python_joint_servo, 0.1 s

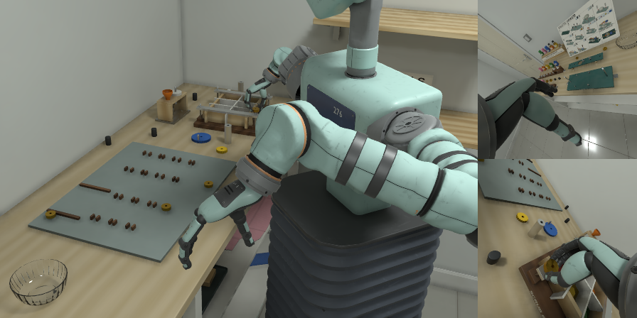R joints -51 32 73 77 121 -91 -33, -81 -692 98, 1 3 -100, 94 -35 0, 18, tips 13 23 104, 21 55 105, 5 52 105. L joints 70 87 -42 113 108 -94 74, 483 315 362, 0 0 -100, -100 0 0, 81, tips 13 10 103, 18 -89 104, 3 -90 105. Torso joints 295. Base. Camera 705 856 828, -37 -80 -48, -91 41 2
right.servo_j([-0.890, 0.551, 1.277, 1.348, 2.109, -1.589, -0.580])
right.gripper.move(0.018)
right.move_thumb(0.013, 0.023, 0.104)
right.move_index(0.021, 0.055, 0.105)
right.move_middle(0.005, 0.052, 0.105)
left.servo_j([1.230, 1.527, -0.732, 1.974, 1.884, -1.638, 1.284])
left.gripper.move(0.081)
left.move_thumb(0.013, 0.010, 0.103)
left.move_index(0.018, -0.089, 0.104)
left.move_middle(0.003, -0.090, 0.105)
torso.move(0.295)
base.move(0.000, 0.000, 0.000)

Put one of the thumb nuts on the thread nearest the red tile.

right.servo_j([-0.886, 0.551, 1.276, 1.342, 2.106, -1.588, -0.584])
right.gripper.move(0.003)
right.move_thumb(0.017, 0.049, 0.094)
right.move_index(0.018, 0.039, 0.099)
right.move_middle(0.005, 0.041, 0.100)
